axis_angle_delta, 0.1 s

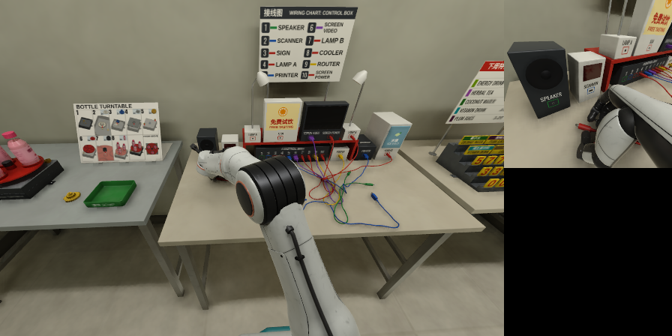R 811 279 -1, 37 34 -86, 68 -74 0, 10, tips 24 44 155, 25 90 157, 9 62 105, -14 57 94, -31 56 85. Base. Head -3 37. Camera 29 153 622, 80 -4 -60, -5 -100 0

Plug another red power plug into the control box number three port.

position: 0.0 0.0 -0.1; rotation: 0.30 -0.01 -0.95 0.1; gripper: 0.4; thumb: 0.0 0.5 0.0; index: 0.1 -0.5 0.0; middle: 0.0 0.0 0.0; ring: 0.0 0.0 0.0; little: 0.1 0.0 -0.1
